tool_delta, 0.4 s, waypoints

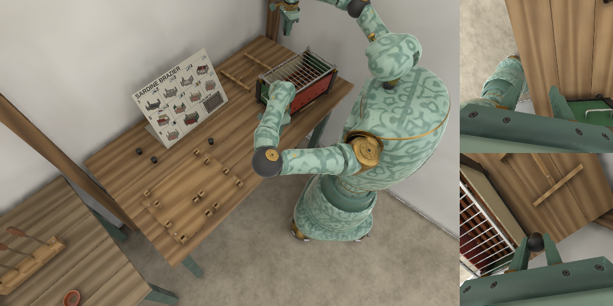R 250 853 1225, -1 100 -1, -36 0 93, 26. L 155 917 676, 0 100 0, -36 0 93, 51. Base. Camera 1912, -3 85 52, 100 4 0

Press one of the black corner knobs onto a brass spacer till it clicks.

R500500500500500500490 L500500500 B483573399
